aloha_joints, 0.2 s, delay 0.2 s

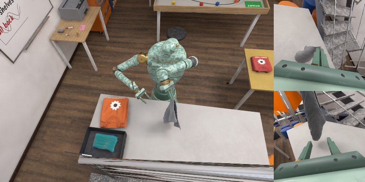R joints 37 65 -44 130 -117 25 -9, 457 -130 269, 54 80 -27, 83 -56 1, 50. L joints 146 -2 -115 57 136 -117 146, 580 86 586, 59 45 -67, 77 -56 31, 3. Torso joints 346. Base. Camera 1259 56 1766, -51 -18 -85, -19 98 -9
[2.555, -0.034, -2.014, 0.999, 2.371, -2.047, 2.548, 0.02, 0.653, 1.133, -0.776, 2.277, -2.042, 0.428, -0.160, 0.46, 0.346, 0.000, 0.000, 0.000]

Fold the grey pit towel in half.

[2.556, -0.035, -2.015, 0.998, 2.373, -2.048, 2.551, 0.00, 0.653, 1.132, -0.776, 2.277, -2.043, 0.428, -0.159, 0.46, 0.346, 0.000, 0.000, 0.000]
